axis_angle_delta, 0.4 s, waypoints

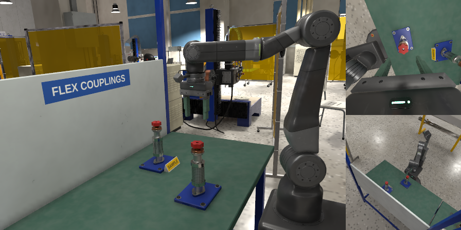R 411 74 333, 0 0 -100, 99 -17 0, 70. Base. Camera 11 912 580, 50 -83 -26, -86 -50 -5

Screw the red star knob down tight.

done
